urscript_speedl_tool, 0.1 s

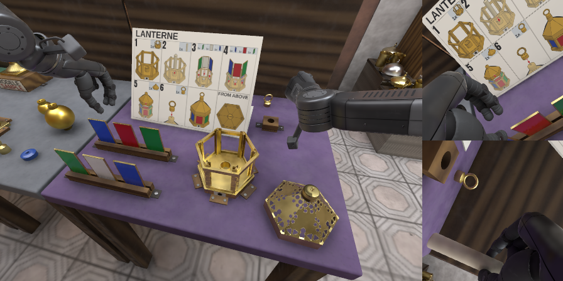R 290 319 519, 77 32 56, -59 0 81, 7, tips 16 31 124, 16 62 126, 6 45 63, -10 43 56, -22 42 50. L -271 272 412, 0 100 0, -24 0 -97, 19, tips 15 -29 125, 24 -64 126, 6 -64 125, -10 -40 66, -21 -39 60. Base. Head 6 32. Camera 450, -2 70 71, 100 2 0

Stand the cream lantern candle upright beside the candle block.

speedl(in_tool([0.054, -0.002, 0.012, 0.00, 0.00, 0.00]), a=5) # right
rq_move(255) # right
set_thumb([0.000, 0.000, 0.000]) # right
set_index([0.000, 0.000, 0.000]) # right
set_middle([0.000, 0.000, 0.000]) # right
set_ring([0.000, 0.000, 0.000]) # right
set_little([0.000, 0.000, 0.000]) # right
speedl(in_tool([0.000, 0.000, 0.000, 0.00, 0.00, 0.00]), a=5) # left
rq_move(204) # left
set_thumb([0.000, 0.000, 0.000]) # left
set_index([0.000, 0.000, 0.000]) # left
set_middle([0.000, 0.000, 0.000]) # left
set_ring([0.000, 0.000, 0.000]) # left
set_little([0.000, 0.000, 0.000]) # left
set_base([0.000, 0.000, 0.00])
set_head([0.00, 0.00])
